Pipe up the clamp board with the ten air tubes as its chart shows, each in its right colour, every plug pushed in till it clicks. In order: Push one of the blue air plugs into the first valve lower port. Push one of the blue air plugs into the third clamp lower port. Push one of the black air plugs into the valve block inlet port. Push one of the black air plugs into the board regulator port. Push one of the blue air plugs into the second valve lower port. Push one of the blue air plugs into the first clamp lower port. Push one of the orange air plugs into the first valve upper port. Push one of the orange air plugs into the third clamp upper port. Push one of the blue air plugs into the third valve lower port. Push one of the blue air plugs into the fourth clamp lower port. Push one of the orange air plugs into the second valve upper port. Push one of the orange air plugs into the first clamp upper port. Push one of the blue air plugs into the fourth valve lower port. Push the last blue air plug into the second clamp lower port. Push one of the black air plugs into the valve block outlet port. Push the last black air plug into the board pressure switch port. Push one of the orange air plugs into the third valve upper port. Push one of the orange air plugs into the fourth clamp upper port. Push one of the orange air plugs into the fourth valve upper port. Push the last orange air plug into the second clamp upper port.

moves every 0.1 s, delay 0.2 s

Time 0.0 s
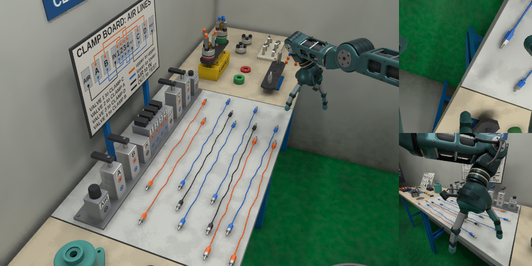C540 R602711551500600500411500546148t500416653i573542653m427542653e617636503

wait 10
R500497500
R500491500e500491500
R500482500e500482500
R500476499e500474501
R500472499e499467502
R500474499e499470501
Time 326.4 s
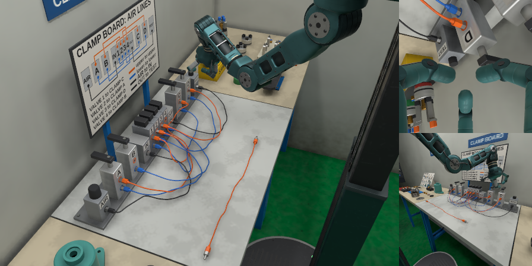C540 R498693583462579548415450517028t500478636i520511636m480511636e544657509

hold
R504503496501505502500
R508507491502509504500
R512512486502513506500
R515515484502515507500
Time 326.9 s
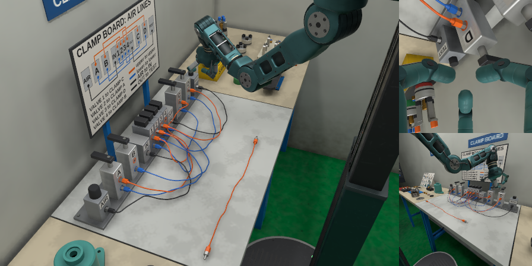C540 R499694583463579549416449519028t500478636i520511636m480511636e545658509

R519518481502516507500
R523519479501517507500
R525520476500517508500
R527520474499517507500
R528520472499517506500
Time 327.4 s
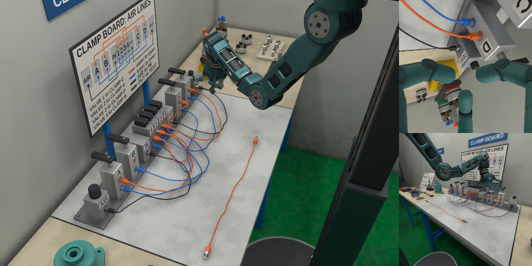C540 R508702574469573561431438538028t500478636i520511636m480511636e554668497

R529519470498517506500
R530519469497516506500
R530518469496516506500
R529517470496517505500
R529516470496517504500
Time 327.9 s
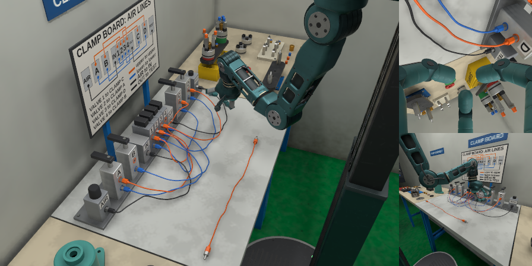C540 R523712559480571567454433558028t500478636i520511636m480511636e567676481

R528515470495517503500
R527514471494517503500
R526513472494517503500
R526513473494517503500
R524513475495517503500
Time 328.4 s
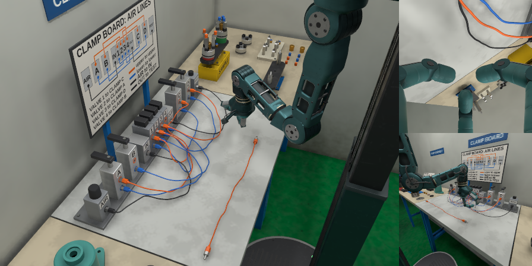C540 R539721543496576565480436574028t500478636i520511636m480511636e578678468

R522513476496518503500
R519513479497518503500
R516514482498517503500
R511515487499513503500
R507514491501509503500
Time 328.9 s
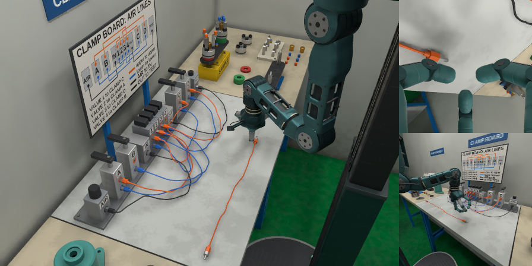C540 R551728530511581557509442581028t500478636i520511636m480511636e585678458

R504509495501505502500
hold
hold
hold
Rt500507507
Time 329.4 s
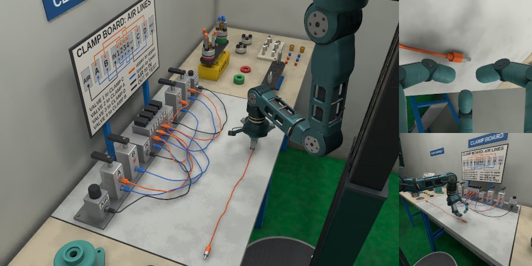C540 R555733525516582555524442578028t500478636i520511636m480511636e588677454

Rt500508506
Rt500515497
Rt500519490
Rt500519489
Rt500517488
Rt500516486
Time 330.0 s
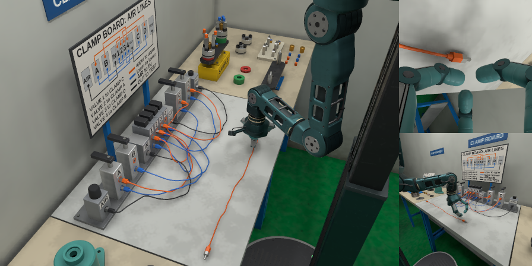C540 R555733525516582555524442578018t500493636i520511636m480511636e588677454

Rt500515486
Rt500513487
Rt500512488
Rt500510489
hold
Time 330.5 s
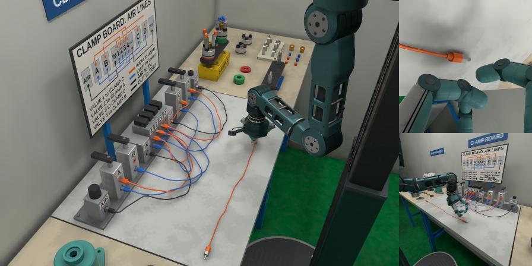C540 R555733525516582555524442578026t500519617i520511636m480511636e588677454

R500503500
R499517501
R499531501499500499500t500501500
R499530501t500501501
R500521501
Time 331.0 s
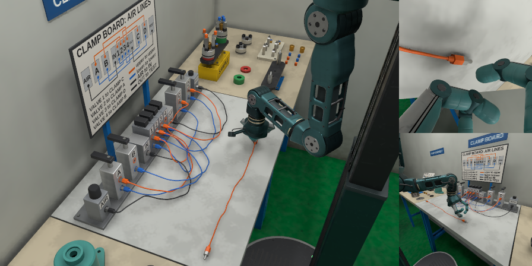C540 R555736526516582555524442578033t500529606i520511636m480511636e588677454

R500511500
R500506499500500501500
hold
hold
hold
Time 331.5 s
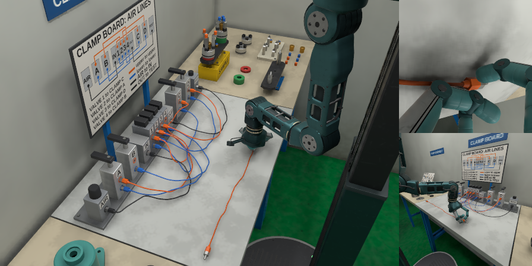C540 R555746526517582555523443579033t500530607i520511636m480511636e587677455

Ri494496502m506496502
hold
Ri489494492m511494492
Ri489493492m511493492
hold
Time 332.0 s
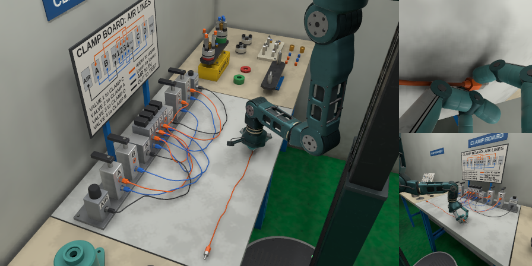C540 R555746526516582555524443578027t500530607i515509638m485509638e587677455

Rt500499499
Rt500499498
hold
hold
R497494501500498501500
R493487502500495503500t500501501
